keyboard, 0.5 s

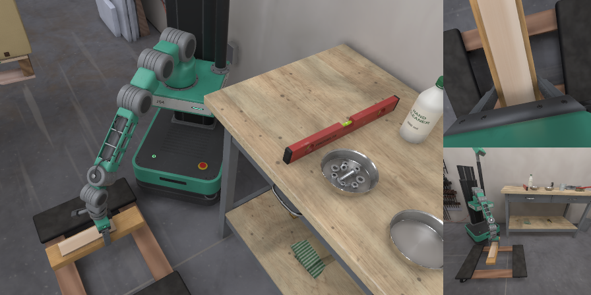R -437 1354 731, -7 100 -5, -54 0 84, 89. Camera 1669, 3 74 67, 100 -4 0

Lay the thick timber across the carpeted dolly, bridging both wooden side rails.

> f34 x10
